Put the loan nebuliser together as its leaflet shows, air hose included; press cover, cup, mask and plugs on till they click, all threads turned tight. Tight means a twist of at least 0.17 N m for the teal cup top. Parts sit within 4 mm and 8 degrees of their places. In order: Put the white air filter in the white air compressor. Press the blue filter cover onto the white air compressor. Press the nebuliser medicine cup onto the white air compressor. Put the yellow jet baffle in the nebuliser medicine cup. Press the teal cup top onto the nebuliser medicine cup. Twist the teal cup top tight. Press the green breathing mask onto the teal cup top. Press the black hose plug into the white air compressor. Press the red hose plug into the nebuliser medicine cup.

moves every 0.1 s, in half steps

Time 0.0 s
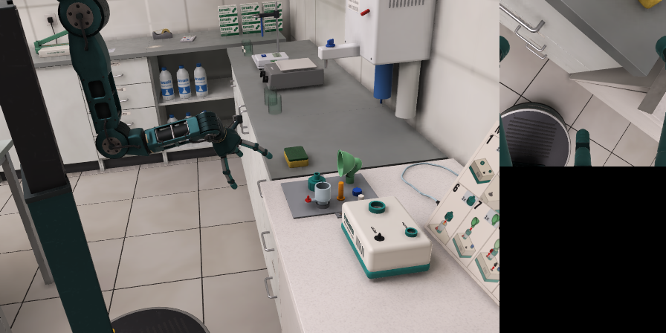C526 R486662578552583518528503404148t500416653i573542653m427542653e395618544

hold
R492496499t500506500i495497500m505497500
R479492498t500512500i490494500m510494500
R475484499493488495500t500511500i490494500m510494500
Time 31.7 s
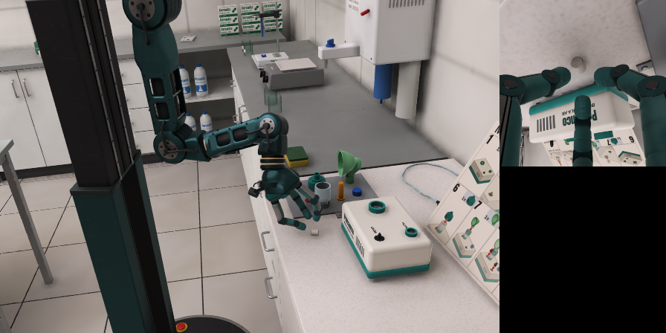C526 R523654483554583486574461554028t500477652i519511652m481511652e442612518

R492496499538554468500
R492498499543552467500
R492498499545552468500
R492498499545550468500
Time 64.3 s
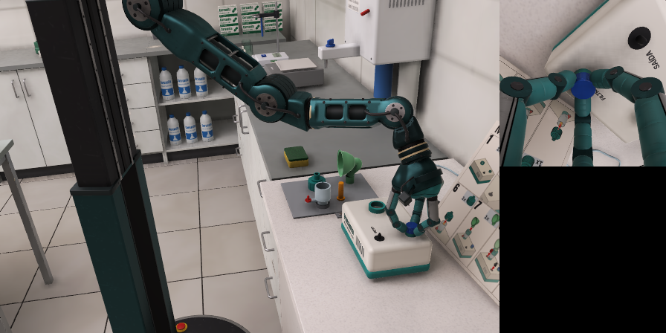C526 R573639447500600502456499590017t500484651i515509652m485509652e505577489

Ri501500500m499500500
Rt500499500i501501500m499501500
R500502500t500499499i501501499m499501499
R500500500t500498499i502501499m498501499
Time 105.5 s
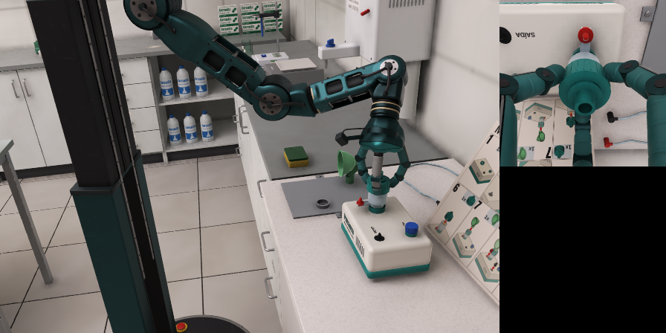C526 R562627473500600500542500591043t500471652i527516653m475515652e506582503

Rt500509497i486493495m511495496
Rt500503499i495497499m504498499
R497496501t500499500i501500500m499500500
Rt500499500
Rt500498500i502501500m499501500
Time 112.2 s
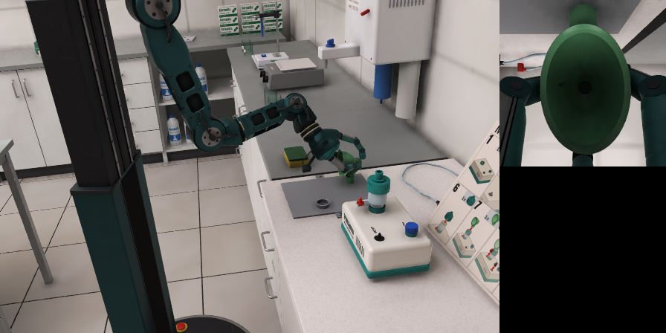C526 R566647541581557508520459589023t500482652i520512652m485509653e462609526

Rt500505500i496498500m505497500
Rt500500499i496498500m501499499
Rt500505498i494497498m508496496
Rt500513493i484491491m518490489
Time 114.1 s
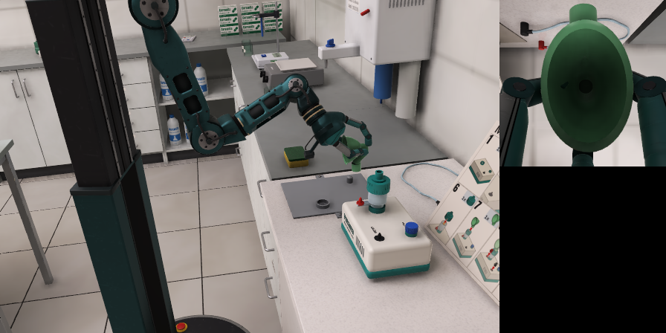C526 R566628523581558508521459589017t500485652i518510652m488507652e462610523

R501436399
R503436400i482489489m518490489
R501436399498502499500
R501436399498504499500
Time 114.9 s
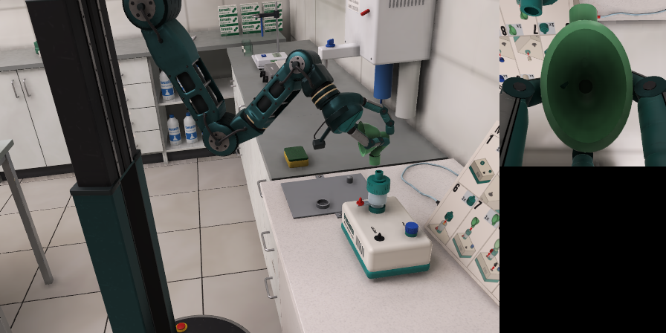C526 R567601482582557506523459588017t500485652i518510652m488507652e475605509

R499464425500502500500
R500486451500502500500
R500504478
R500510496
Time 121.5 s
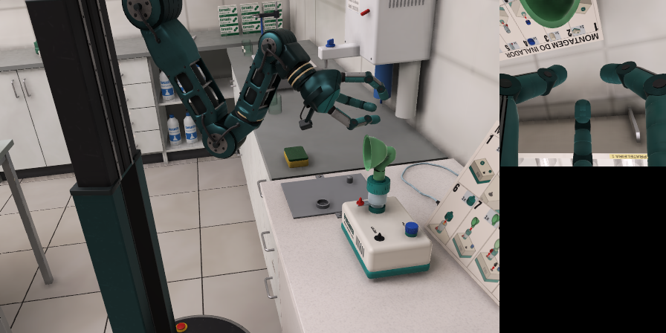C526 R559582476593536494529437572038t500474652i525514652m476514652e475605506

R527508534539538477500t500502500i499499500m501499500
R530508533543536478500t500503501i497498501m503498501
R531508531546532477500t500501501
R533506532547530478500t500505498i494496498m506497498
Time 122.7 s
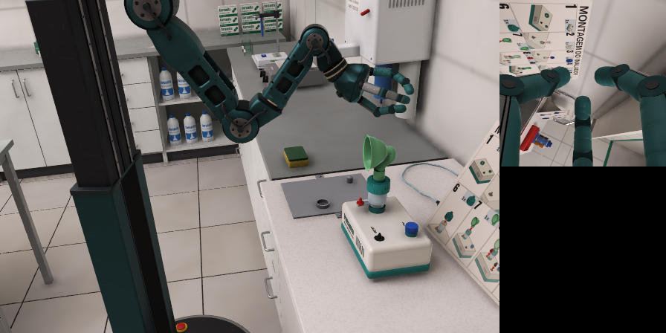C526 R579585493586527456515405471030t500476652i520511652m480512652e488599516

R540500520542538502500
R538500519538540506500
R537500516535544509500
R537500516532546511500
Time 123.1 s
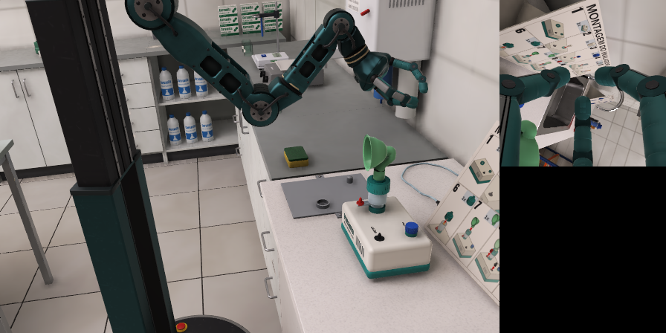C526 R588586497567546442502420440030t500476652i520511652m480512652e500590519

R536500518527550508500
R538500519523552502500
R538502519517552494500
R539504522511552483500
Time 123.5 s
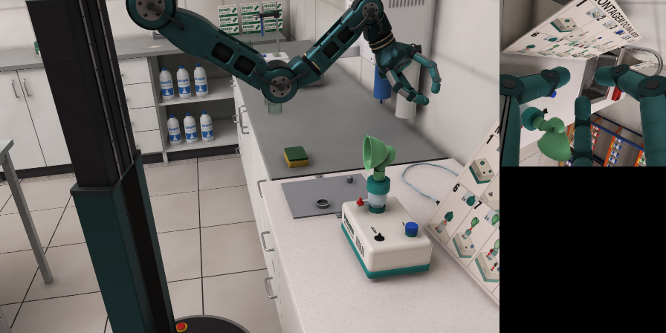C526 R595586500543558430479431430030t500476652i520511652m480512652e511577524

R541504522507552471500
R541504520504550463500
R541504520499546459500
R538504519496540460500
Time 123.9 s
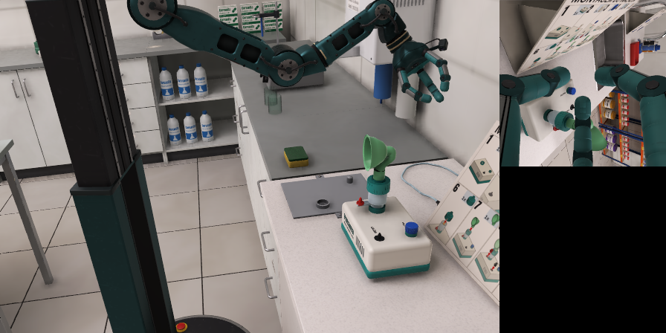C526 R603587504527552419441442443030t500476652i520511652m480512652e515570530

R532502517497532464500
R525502512498522473500
R518502509498512484500
R510500506
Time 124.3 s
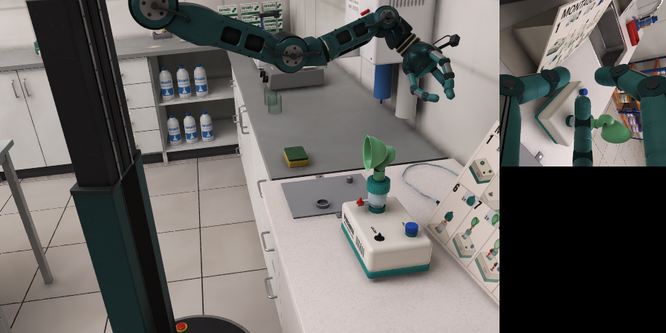C526 R608587507521546414423454456030t500476652i520511652m480512652e518563535

R506500502
hold
hold
hold
R500502500
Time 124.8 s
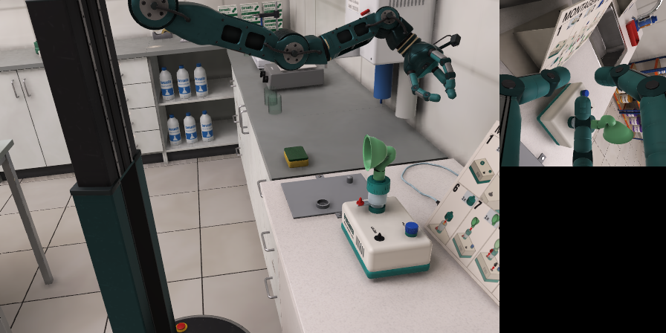C526 R609588507522545414422455457030t500476652i520511652m480512652e518562535

R500508500e498512499
R500518500e498522499
R500528500e498532499
R500536500e498538499
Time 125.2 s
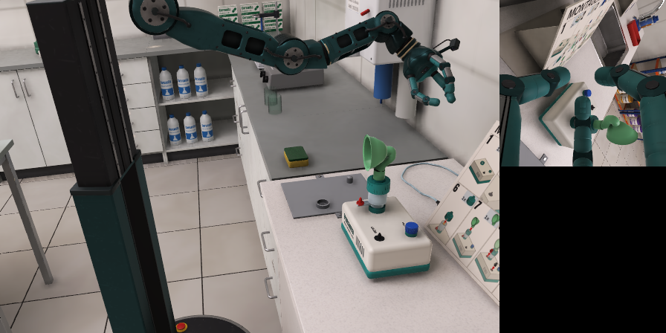C526 R609590507522545414422455457030t500476652i520511652m480512652e518566535

R500544500e498546499
R500554500e498550499
R500560500e498552499
R500558500e498552499
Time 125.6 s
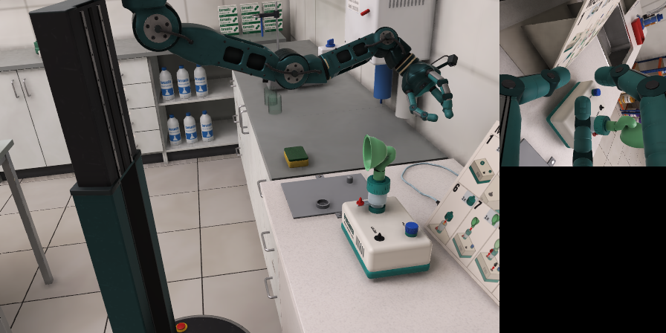C526 R609602507522545414422455457030t500476652i520511652m480512652e518576535

R500552500e498550499
R500546500501500498500e498548499
R500542500e498544499
R500538500e500540500
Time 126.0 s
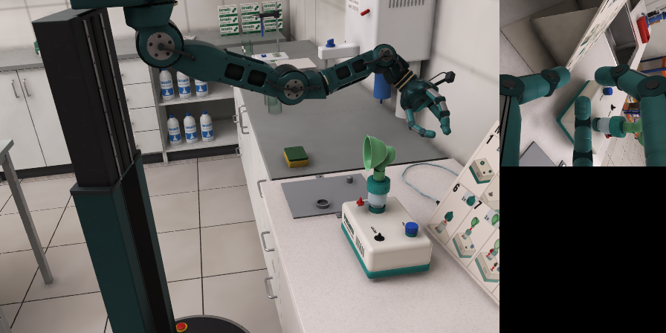C526 R609612507522546414422456457030t500476652i520511652m480512652e518586535

R500538500e500540500
R500540500e500540500
R500540500e500540500
R500540500e500540500
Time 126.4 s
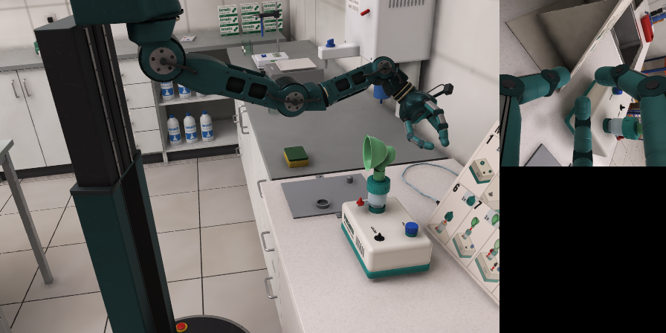C526 R609620507522546414422456457030t500476652i520511652m480512652e518594535

R500538500e500540500
R500538500e500540500
R500540500e500540500
R500542500e500540500
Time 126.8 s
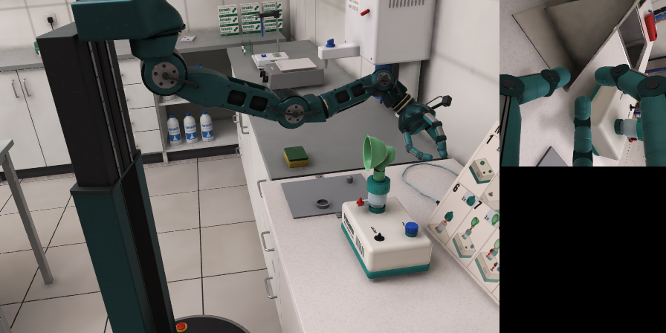C526 R609628508522546414422456456030t500476652i520511652m480512652e518602535

R500540500e500540500
R500538500e500540500
R500538500e500540500
R500540500e500540500
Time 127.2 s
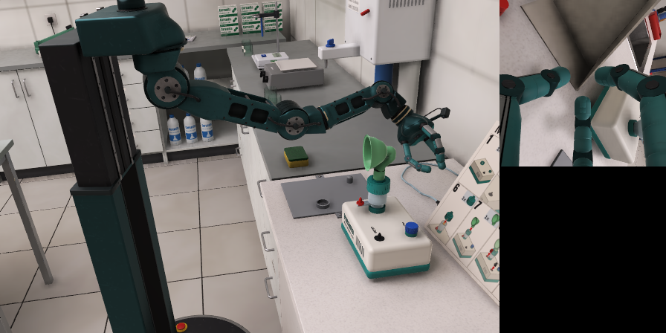C526 R609637508522546414422456457030t500476652i520511652m480512652e518611535

R500540500e500540500
R500538500e500540500
R500540500e500542500
R500540500e500542500
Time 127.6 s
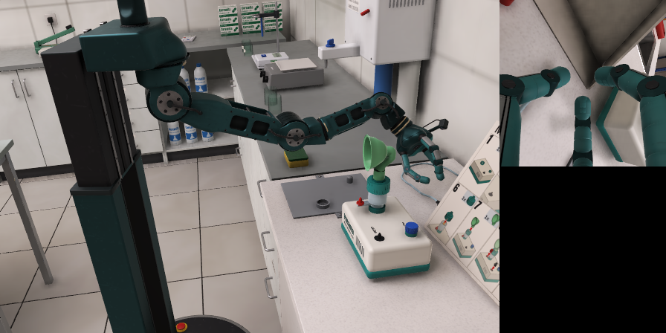C526 R609644508522546414422456457030t500476652i520511652m480512652e518619535

R501536498e500540500
R501528498e502538501
R500518500e502526501
hold
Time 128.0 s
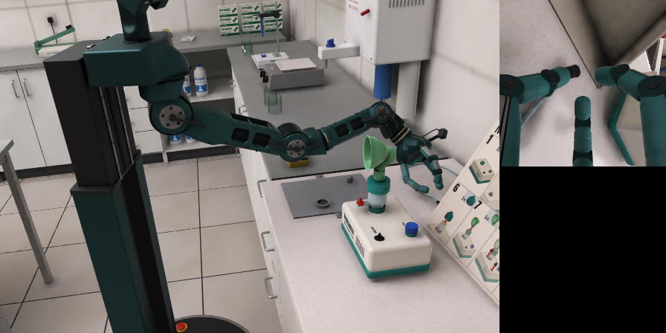C526 R609651507522545414422456456030t500476652i520511652m480512652e518626535

hold
R498502499
hold
hold
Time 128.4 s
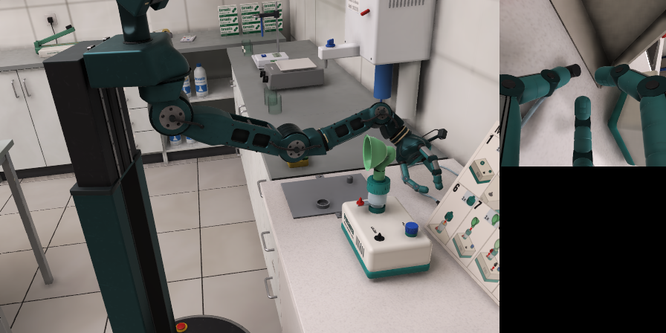C526 R609651507522546414422456456030t500476652i520511652m480512652e518627535

R501512487
R504524474
R507536460499500502500
R510540457
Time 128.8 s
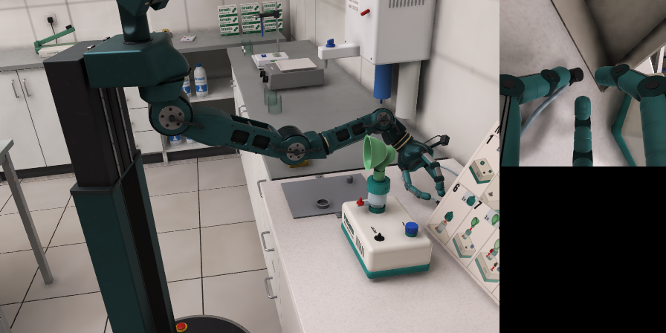C526 R609655503522545414422455457030t500476652i520511652m480512652e518627533

R508532464
R504520480
R501508492
hold
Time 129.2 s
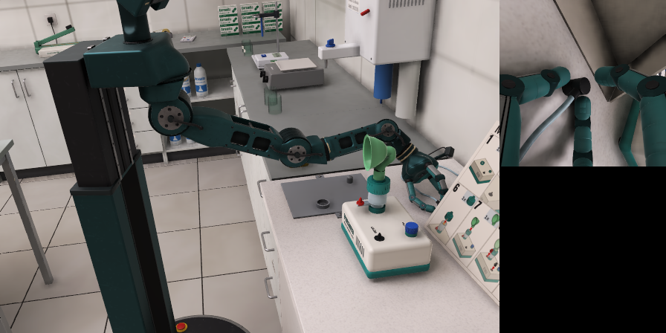C526 R610660498522545414422455457030t500476652i520511652m480512652e519628530

hold
Rt500502500i498499500m502499500
Rt500504500i496498500m504498500
Rm504498500
R500500500t500504500i496498500m504497500
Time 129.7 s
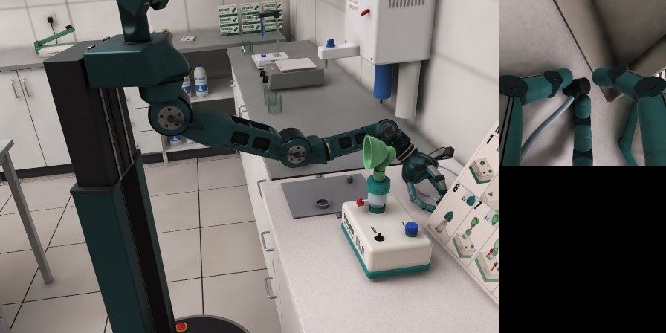C526 R610660498522545414422455457024t500480652i517510652m482510653e519628530

Rt500504500i496498500m504497500
Rt500504500i496498500m504497500
Rt500502500i496498500m501500500
Rt500499500i496498500
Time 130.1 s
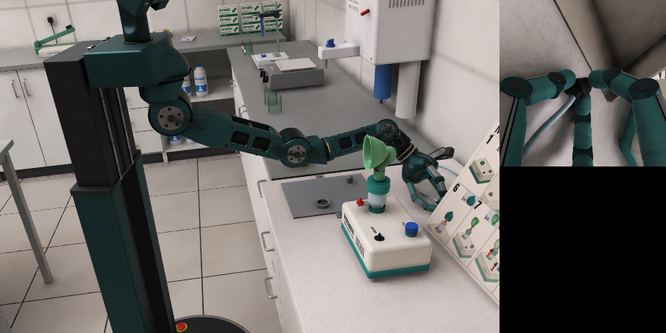C526 R610660498522545414422455457017t500482652i514508652m485509653e519628530

Ri496498500
Rt500503499i497498499m505497498
Rt500510496i490494494m512493494
Rt500511496i489494493m514492493
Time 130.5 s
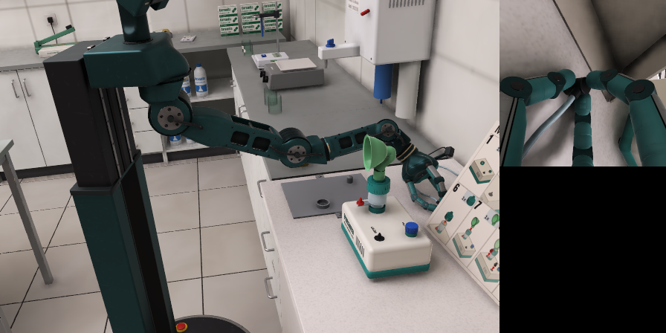C526 R610660498522545414422455457014t500483652i511506653m485508653e519628530

R500500500t500511495i487493492m515492492
R500490500t500511495i487493492m515491492
R499478504500498500500
R486466518500490500500m515491491
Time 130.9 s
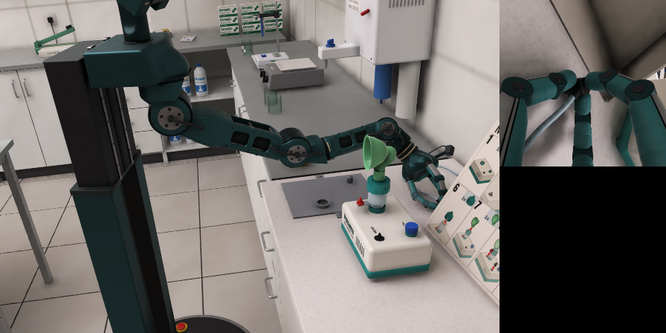C526 R610659498522545414422455457013t500483652i510506652m486508653e519628530

R473464537500482500500t500512494i487492492m516491491
R466472543500480500500t500513494i486492491m517490490
R470478538500482500500t500514492i484491489m519489488
R482488525500486500500t500516492i482490488m521488487
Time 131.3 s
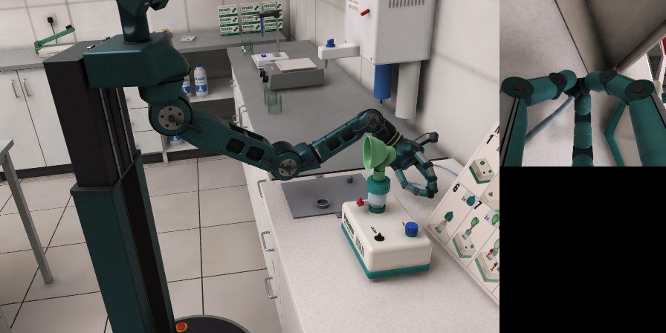C526 R605652506534546418429455446012t500484652i510506651m486508652e512639532

R490494513498492499500
R496498505i483490489
hold
hold
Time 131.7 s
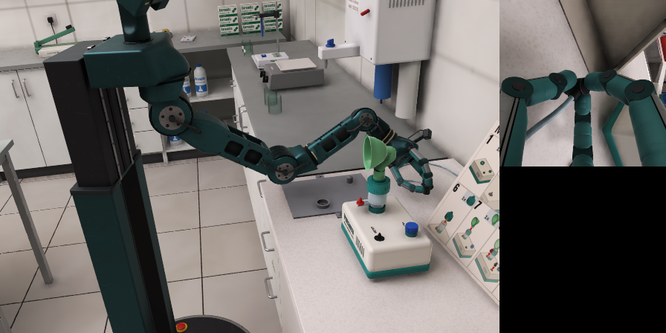C526 R604651507537545419430455444012t500484652i510506651m486508652e510641532

hold
hold
hold
B494500500
B481500500
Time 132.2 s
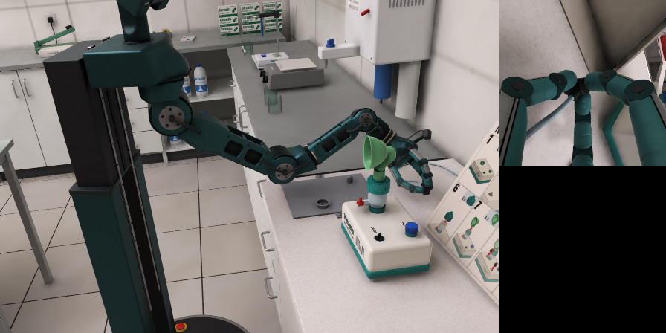C526 R603652508536545419430455444012t500484652i510506651m486508652e510641532

B464500500
B451500500
B443500500
B441500500
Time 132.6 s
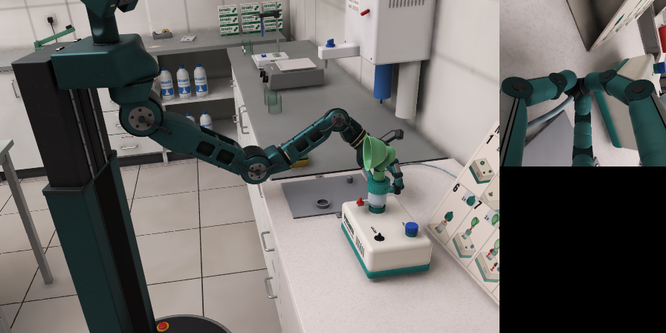C526 R582651510537545418430455444012t500484652i510506651m486508652e492641534

B445500500
Ri484491490 B454500499
B467500499
B483500500
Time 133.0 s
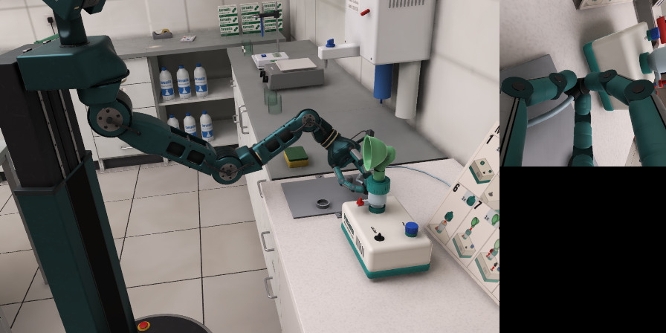C526 R565651512537545418430455444012t500484652i510506651m486508652e472641537

hold
hold
hold
hold
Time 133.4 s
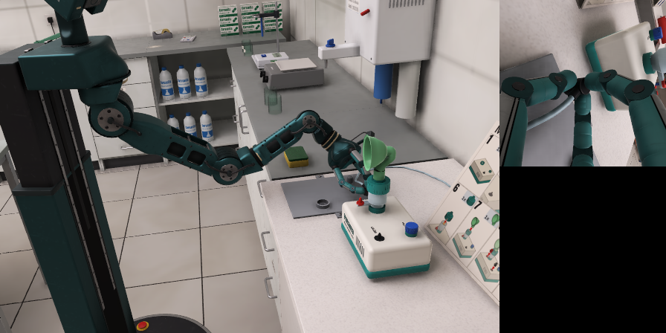C526 R566652512536545419430455444012t500484652i510506651m486508652e471641537

hold
hold
hold
hold
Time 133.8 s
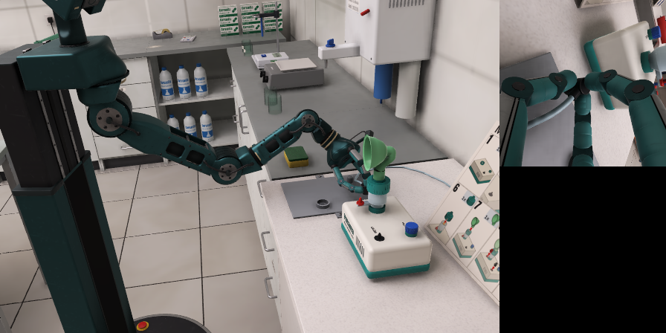C526 R565651512536545419430455444012t500484652i510506651m486508652e471641537

hold
hold
hold
hold
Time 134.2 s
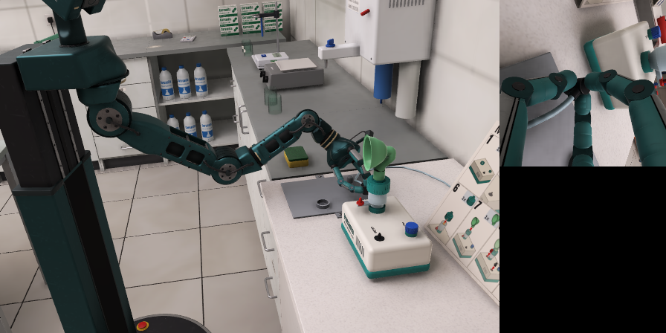C526 R565651512536545418430455444012t500484652i510506651m486508652e471641537

hold
hold
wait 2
R498498499t500516491m521489486
R489496489500492500500i485492491m522489486
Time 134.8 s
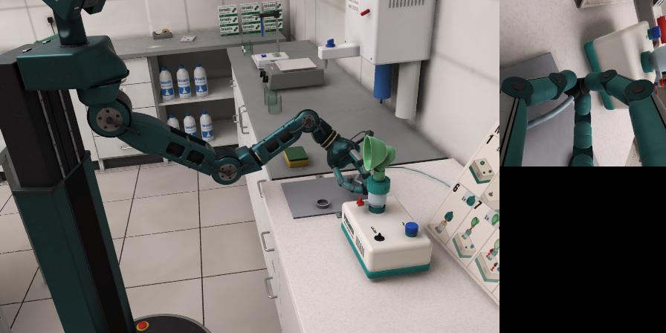C526 R565651512536545418430455444012t500484652i510506651m486508652e471641537

R473494475502484501500
R448490456504474501500
R428484448503466503500
R408480449501460503500
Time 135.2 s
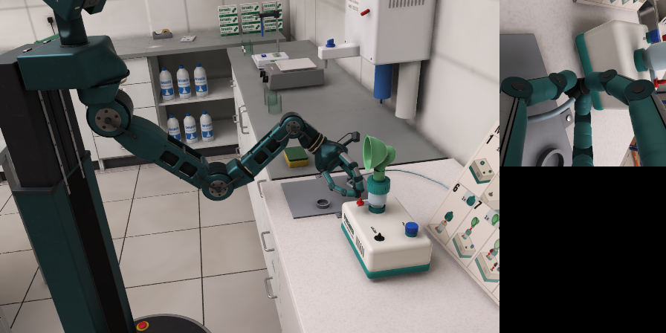C526 R556649505549547427441456432012t500484652i510506651m487508652e463652530

R397480455502458501500
R389482470500460500500
R385484481498462495500
R388488489493462484500
